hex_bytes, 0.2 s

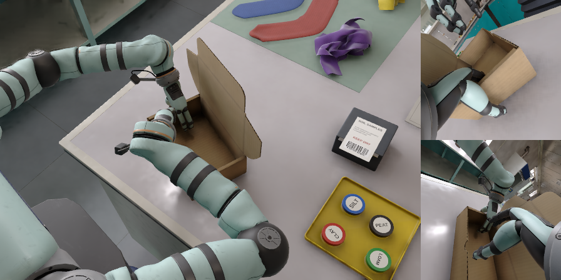R -152 795 577, 1 98 18, 10 -18 98, 68, tips 12 -1 105, 18 80 106, 4 79 106. L -139 902 703, 1 100 -2, -56 2 83, 53, tips 13 -7 105, 18 -72 105, 4 -72 106. Base. Camera 924, -5 82 57, 100 6 0

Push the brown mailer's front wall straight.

70369781E8177A59F10A880080080080080080080080C7FB7FD7FA83B7E48057F856E800800800800800800800800800800800800
